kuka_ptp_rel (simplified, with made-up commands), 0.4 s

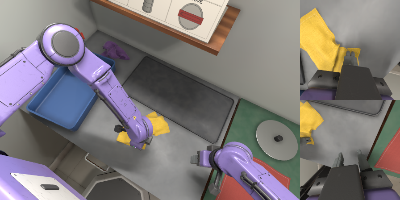R joints 98 59 53 116 -77 -60 45, 417 -210 103, 0 20 -98, 43 -88 -18, 45. L joints 96 4 40 102 -87 -48 32, 375 31 14, 6 1 -100, -99 -15 -6, 2. Torso joints 832. Base. Camera 219 -79 798, 40 22 -89, 55 -84 4

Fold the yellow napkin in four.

R: PTP_REL {A1 -0.02, A2 -0.03, A3 0.02, A4 -0.08, A5 0.06, A6 0.00, A7 -0.07}
L: PTP_REL {A1 -0.24, A2 -0.12, A3 0.03, A4 -0.63, A5 0.39, A6 0.04, A7 -0.60}
L: GRIP(0.0)
